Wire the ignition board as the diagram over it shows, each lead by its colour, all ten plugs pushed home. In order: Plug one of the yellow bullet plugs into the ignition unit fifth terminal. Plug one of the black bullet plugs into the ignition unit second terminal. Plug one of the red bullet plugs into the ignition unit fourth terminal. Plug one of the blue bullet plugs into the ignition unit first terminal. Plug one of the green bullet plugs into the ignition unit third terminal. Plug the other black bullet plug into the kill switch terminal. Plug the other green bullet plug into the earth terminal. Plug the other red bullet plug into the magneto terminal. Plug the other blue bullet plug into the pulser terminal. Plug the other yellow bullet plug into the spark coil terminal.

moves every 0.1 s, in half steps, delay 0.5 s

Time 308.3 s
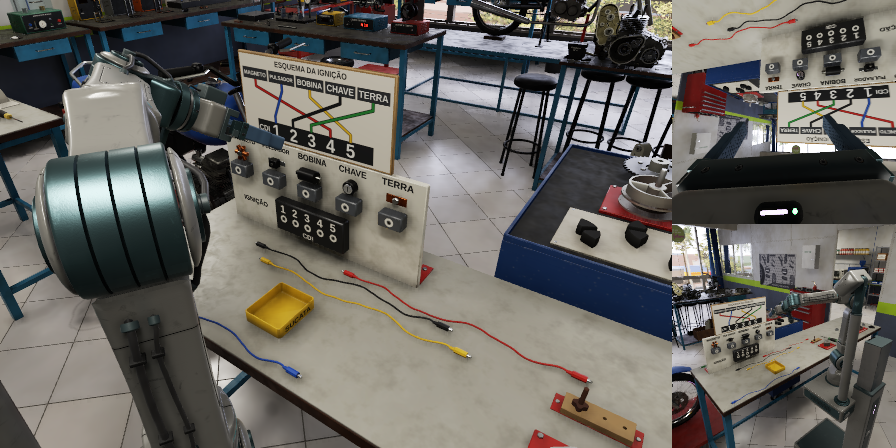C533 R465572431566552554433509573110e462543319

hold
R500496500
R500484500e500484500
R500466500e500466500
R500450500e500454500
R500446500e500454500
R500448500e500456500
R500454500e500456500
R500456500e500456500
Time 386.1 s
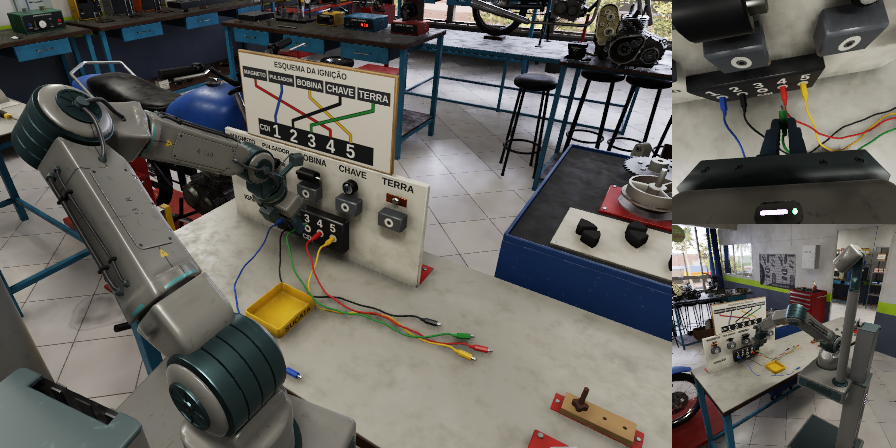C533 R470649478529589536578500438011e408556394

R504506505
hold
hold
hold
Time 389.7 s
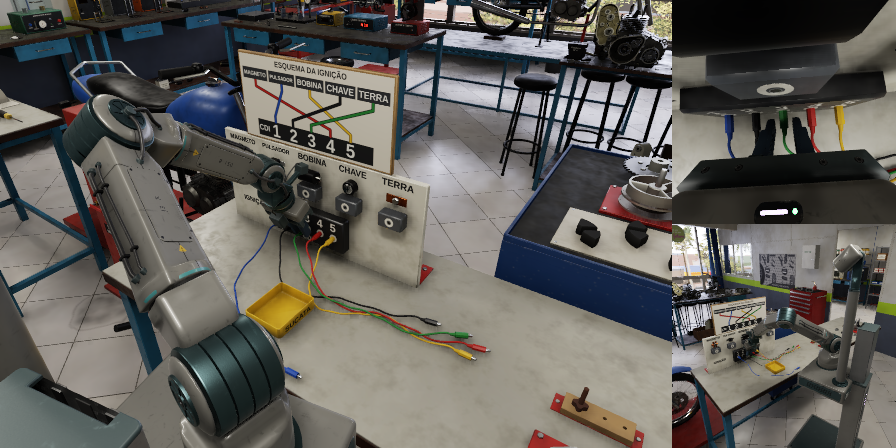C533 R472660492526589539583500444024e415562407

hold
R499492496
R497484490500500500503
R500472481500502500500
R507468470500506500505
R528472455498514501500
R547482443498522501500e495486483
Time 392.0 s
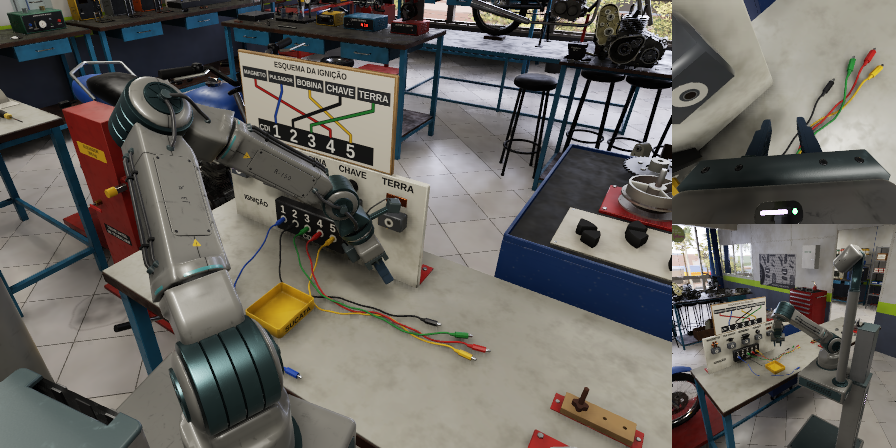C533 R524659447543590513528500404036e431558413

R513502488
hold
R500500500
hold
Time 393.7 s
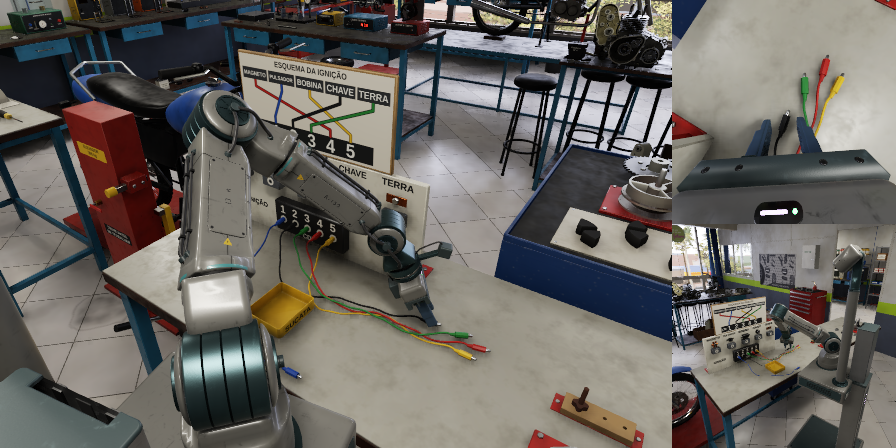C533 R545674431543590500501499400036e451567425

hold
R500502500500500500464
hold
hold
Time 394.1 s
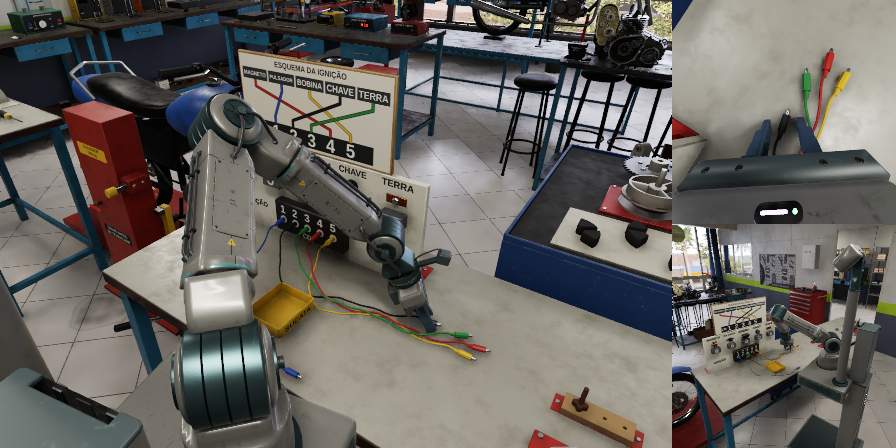C533 R545677432543590500501500400035e452568426

hold
hold
hold
R501494497
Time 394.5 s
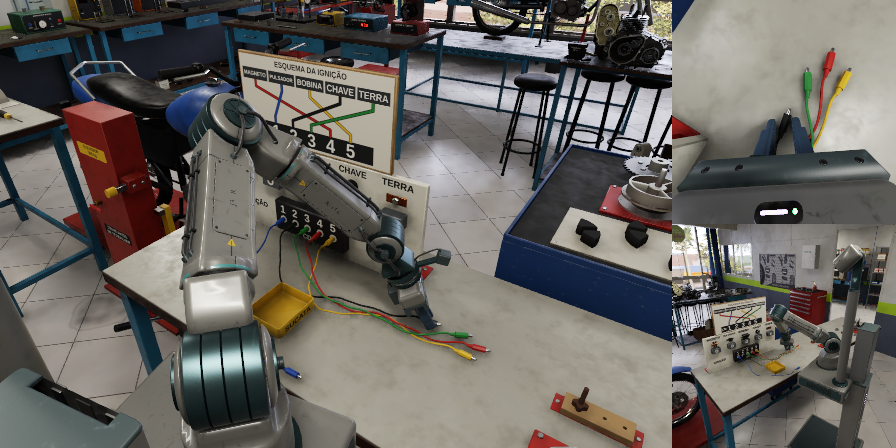C533 R545677432544590501501500400011e452568426

R500484500
R496464506500496500500
R488448510500492500500
R476432516500484500500e461460469
R460428525500478500500e451456459
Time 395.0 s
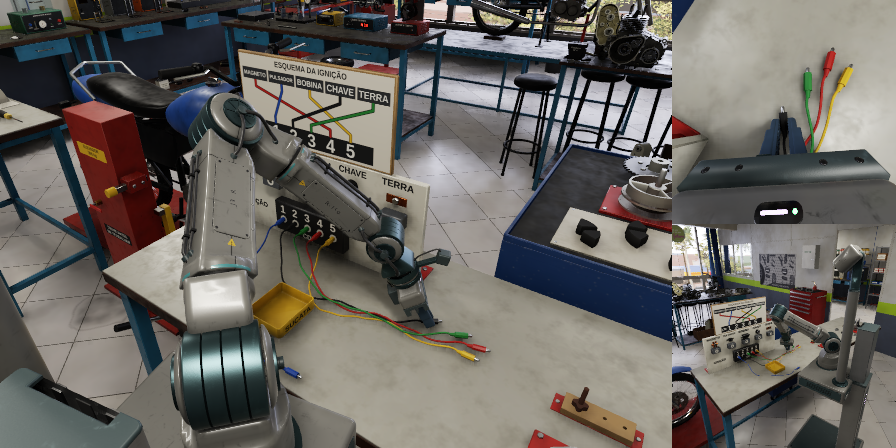C533 R545677432543590500501500400011e453568426

R441432538500470500500e444450449
R428440544500466500500e442452443
R420446551500462500500e443456441
R415452555500460500500e448460441
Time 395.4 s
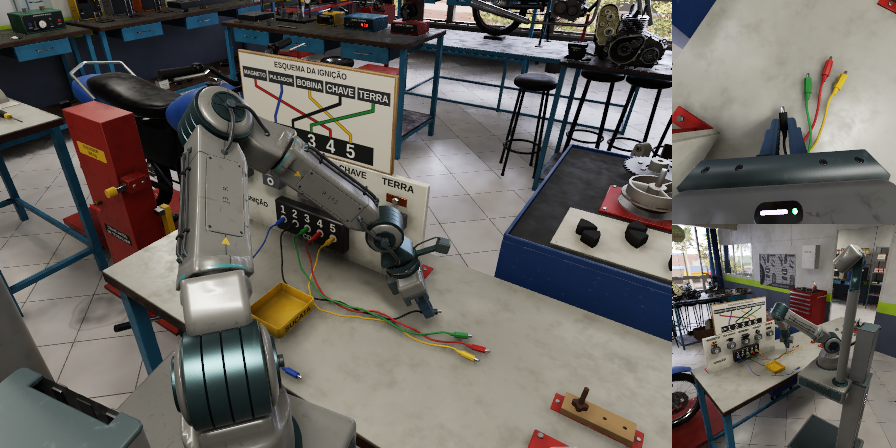C533 R543670433543590502504500400011e450565424

R413454555500460500500e454464441
R413454555500460500500e458468442
R413454555500460500500e465472442
R413454555500460500500e470474447
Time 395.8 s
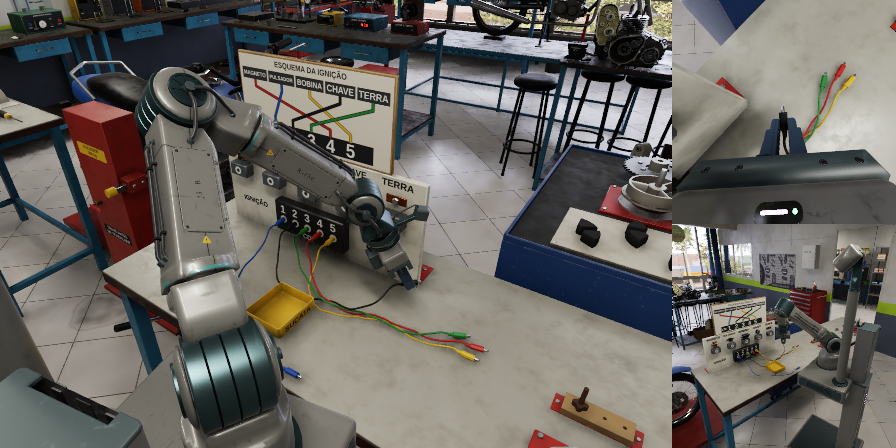C533 R531656441542590511526500403011e439555414

R414456553498462501500e476476451
R420458551500464500500e482478457
R436466550501466502500e495484472
R455474548501470502500e506488487
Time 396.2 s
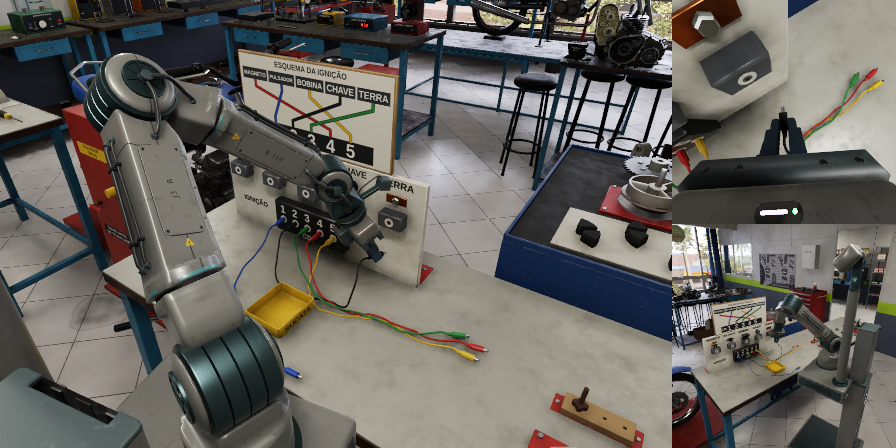C533 R513646452538590522552500414011e428548402

R480486544500476500500
R497494537500484500500
R508500525500490500500
R509500516
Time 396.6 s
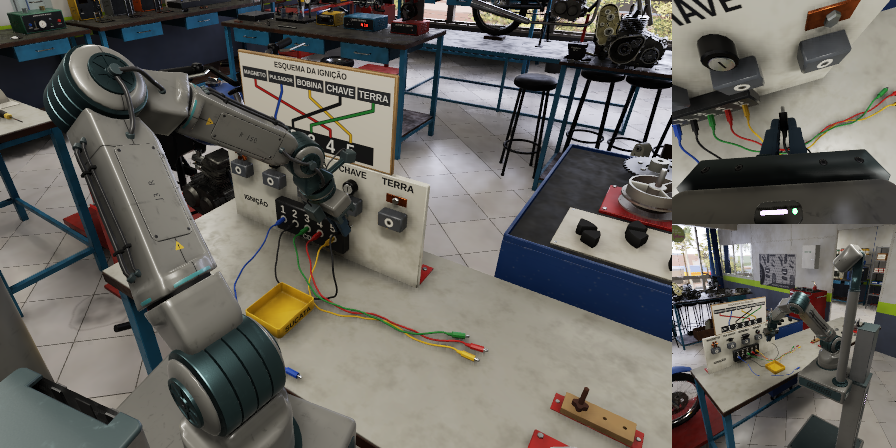C533 R495637463530590532574500433011e423542391

R504502507
hold
R500500500500498500500
hold
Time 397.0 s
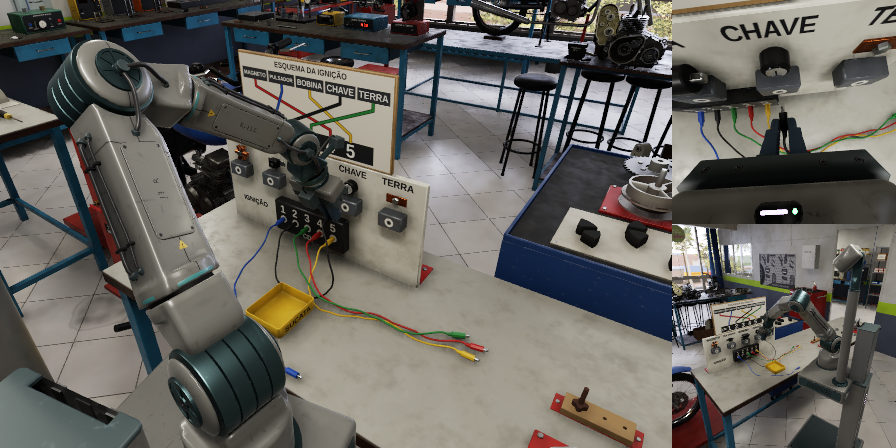C533 R493635470525590535582499442011e425541392

hold
hold
hold
R504498505
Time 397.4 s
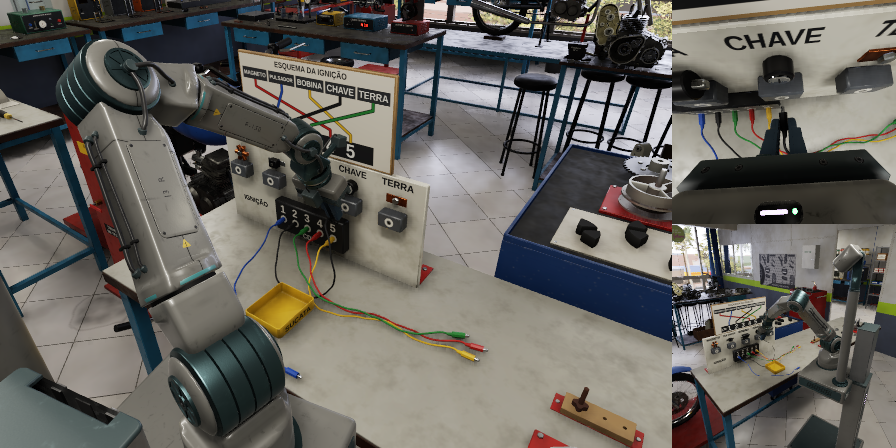C533 R493635472525590536583499444011e427541393

R508498512
R513498521
R516498524
R516498524
R516500522
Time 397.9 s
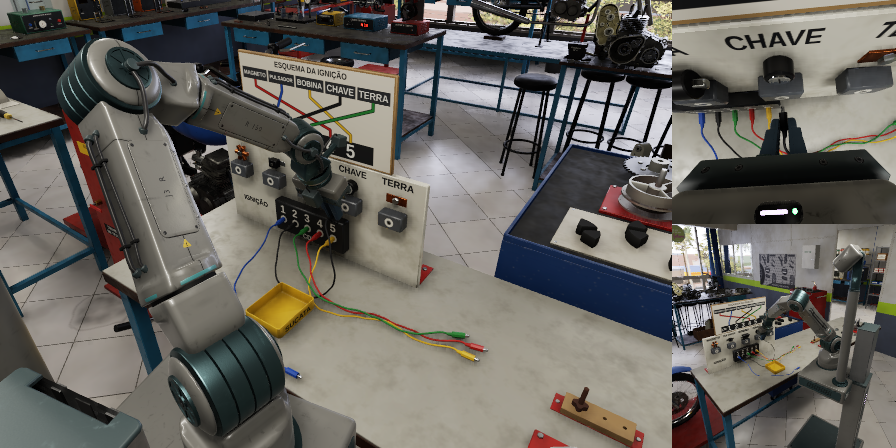C533 R493635472525590536583499444011e427541393

R515500520504500499500
R512500517
hold
R509500514
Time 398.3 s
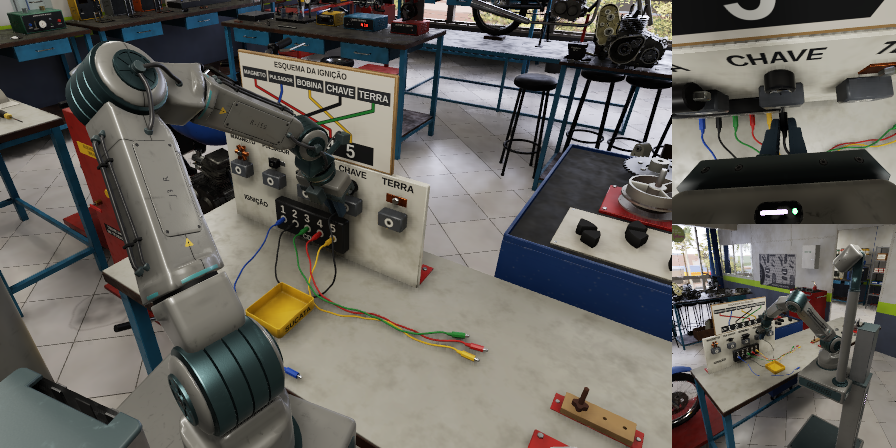C533 R496635475525590535583499444011e428543396

R509500516
R512500517
hold
hold
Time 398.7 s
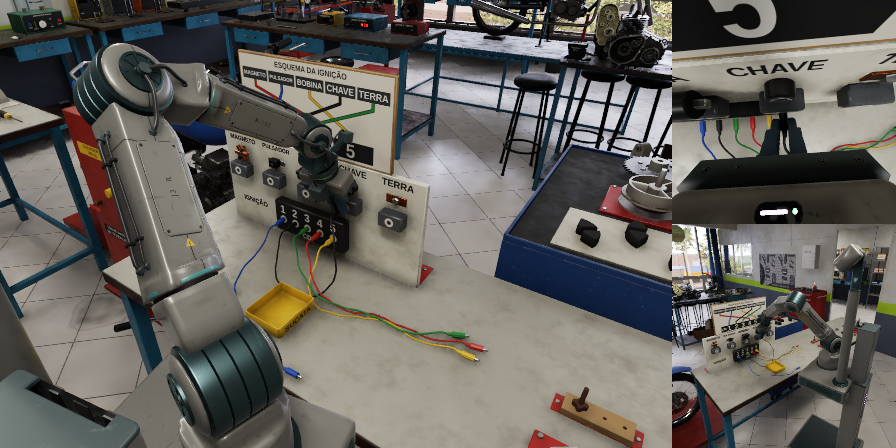C533 R496635476524591535583500444011e429543398

R507500510
R503500501
R499500498
R498498494
hold
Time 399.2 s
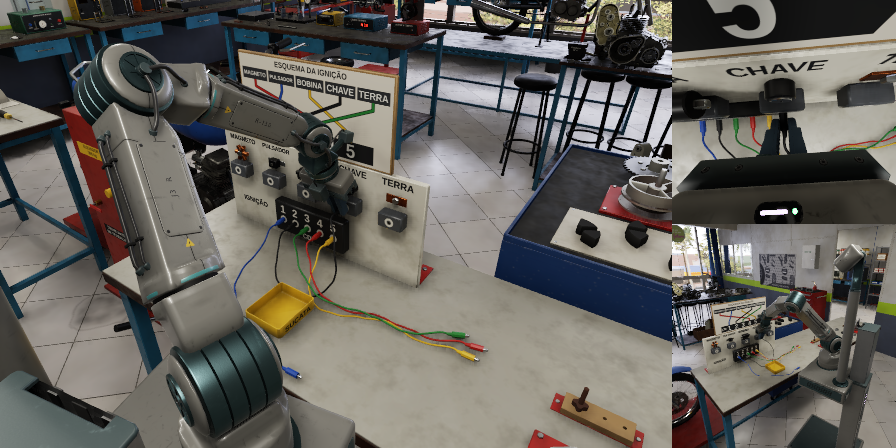C533 R496635476523591534583500444011e430544398

hold
R499498496500500500513
R501498497
hold
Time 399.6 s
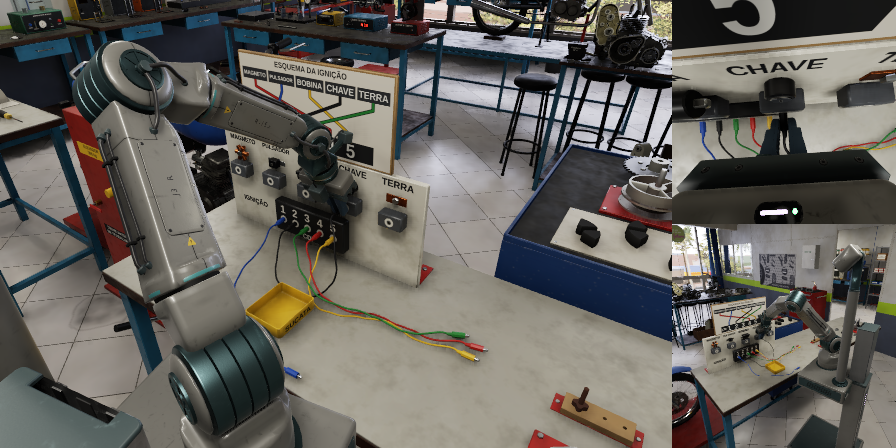C533 R496635476524590536583500444011e430542397

hold
hold
hold
hold
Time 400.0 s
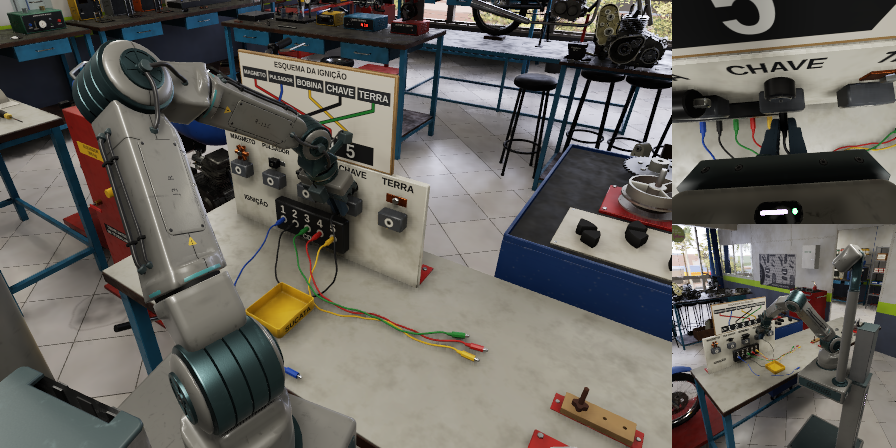C533 R496635476524590536583500444023e430542397

R497492497
R495484491500502500500
R496476480500504500500
R500474468500506500500
R509482451500514500500
R522498432500522500503
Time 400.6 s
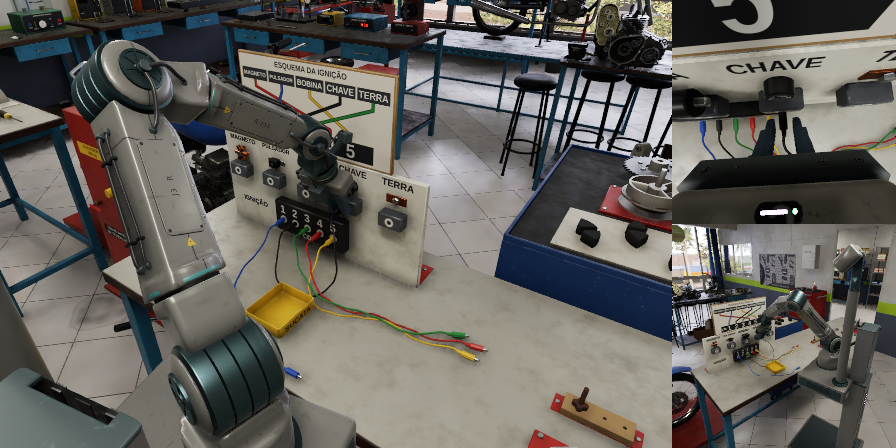C533 R496635476524590536583500444024e430542396

R536518417500530500500e482500483
R549532411500536500500
R562542413499538498500
R572544418500538500500
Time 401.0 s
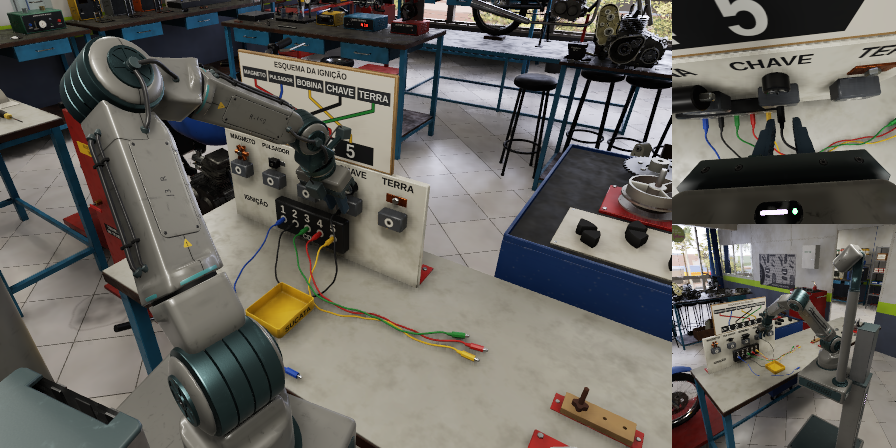C533 R496631472525590536582500442024e428540392

R581542426500538500500
R587542432500538500500e534518552
R589542436497538499500e540524561
R589542438498538501500e551524561
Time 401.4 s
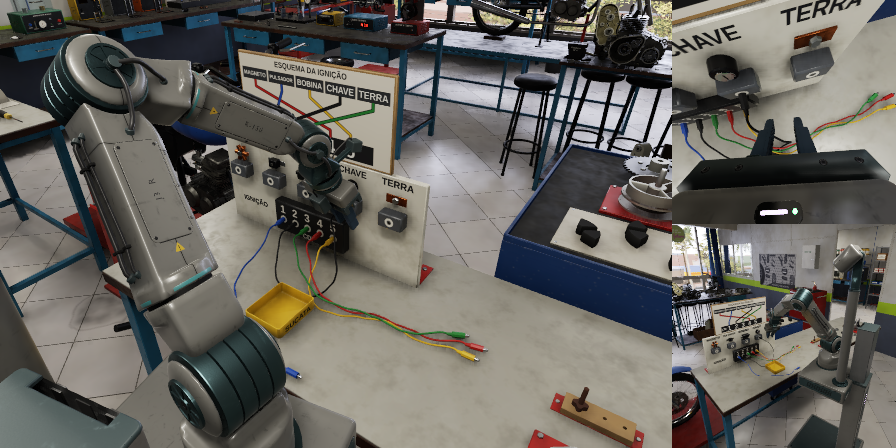C533 R502633457531590530569500428027e425539388

R590542440500538500500e559526559
R591544442500538500500e564534561
R592546452499538498500e568542567
R591548463499538498500e571552570
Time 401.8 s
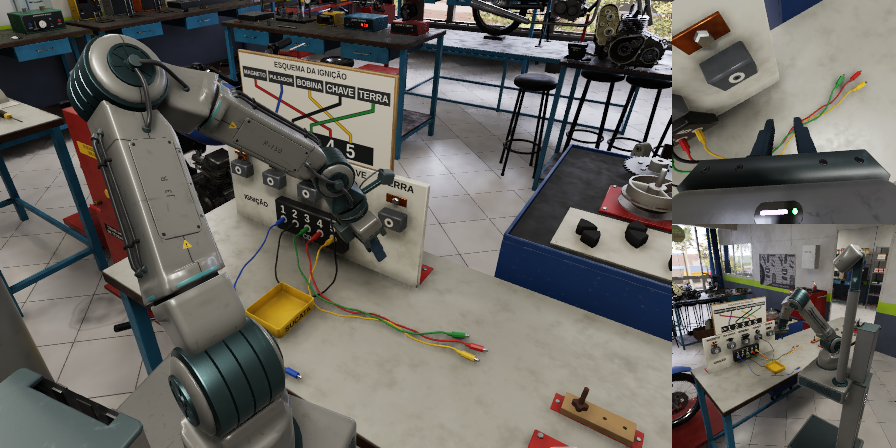C533 R520643440539590520545500411027e433542398

R583548471500534500500e565558565
R572542481500528500500e556560556
R553530489502520499500e539546538
R534520493502512499500e526530523
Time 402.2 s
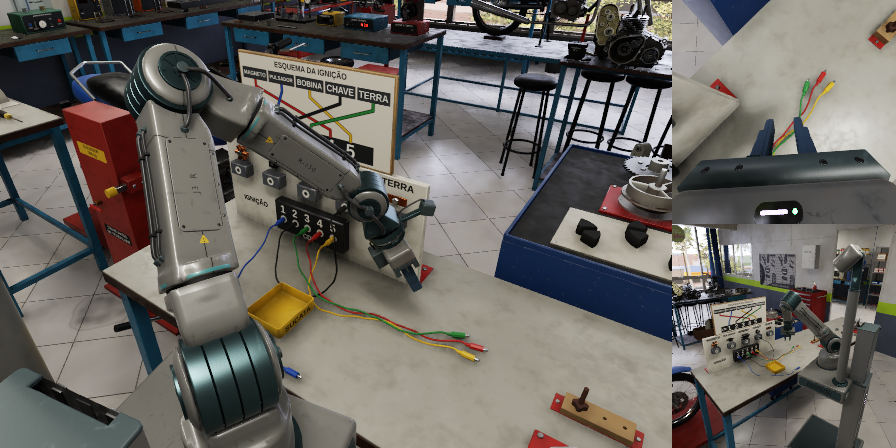C533 R536651429542590510523500403027e442546407

R515510495500506500500e512514511
R504502499
hold
hold
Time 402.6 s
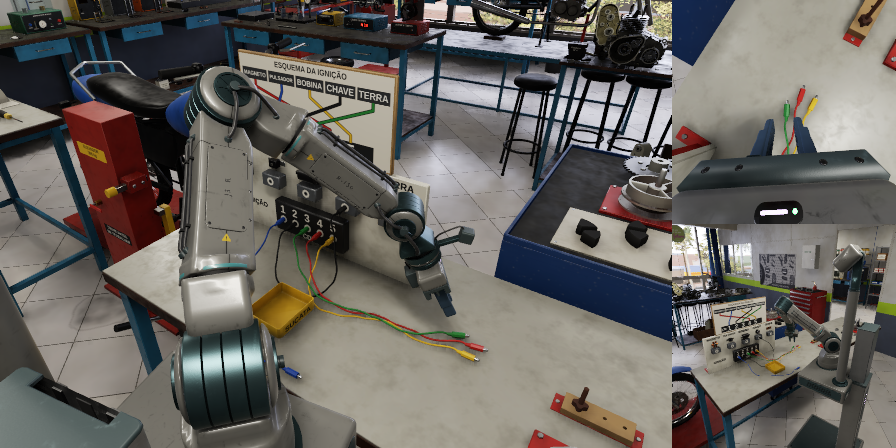C533 R553660423544590499499499400027e456557420

hold
R510508499
R522520497500502500494
R539534496500504500500
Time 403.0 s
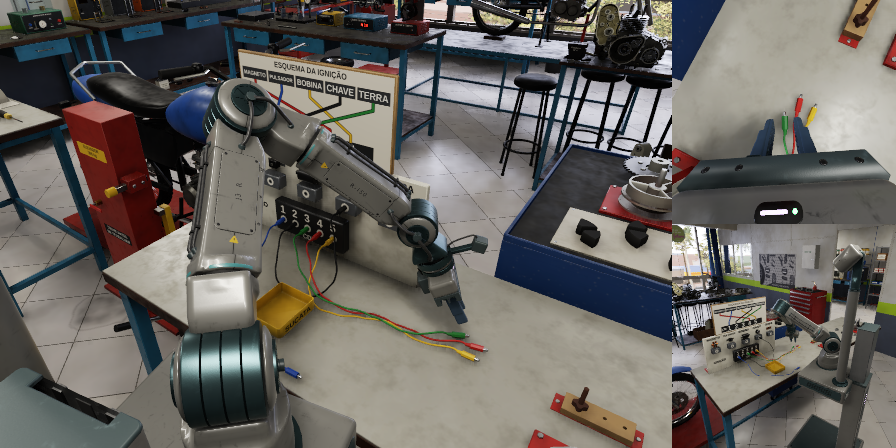C533 R558663422543590497493500400027e459562423

R545540496501506497500
R539542496
R528540495500502500500
R512534498500502500500
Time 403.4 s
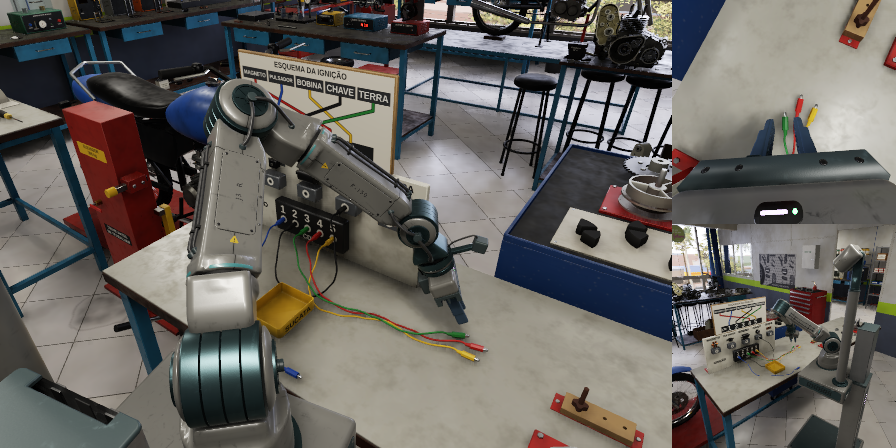C533 R559664422544590497493500400027e460562423

R498526501500502500497e505516509
R482514502e489506504
R475504502e481498500
R473500502e479496498
